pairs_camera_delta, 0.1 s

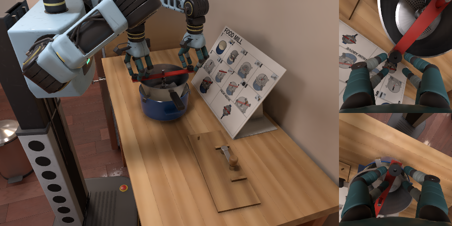R -114 -149 1002, 0 79 61, -65 -47 60, 34, tips 19 -25 130, 19 25 131, -19 23 131, -19 -23 131. L 93 -192 1056, 0 79 61, -82 -35 45, 33, tips 19 25 131, 19 -25 131, -19 -23 131, -19 23 131. Base. Camera 680, 0 -79 -61

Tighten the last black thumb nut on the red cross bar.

R: position x=-8 y=-4 z=+4 rotation rx=-0.1 ry=-24.6 rz=-19.1 grip=-1 thumb thumb_x=+0 thumb_y=+1 thumb_z=+0 index index_x=+0 index_y=+0 index_z=+0 middle middle_x=+0 middle_y=+1 middle_z=+0 ring ring_x=+0 ring_y=-1 ring_z=+0 | L: position x=-10 y=-2 z=+3 rotation rx=-0.1 ry=-25.2 rz=-19.5 grip=-1 thumb thumb_x=+0 thumb_y=+0 thumb_z=+0 index index_x=+0 index_y=+0 index_z=+0 middle middle_x=+0 middle_y=-1 middle_z=+0 ring ring_x=+0 ring_y=+0 ring_z=+0 | base forward=+0 left=+0 turn_left=+0.0
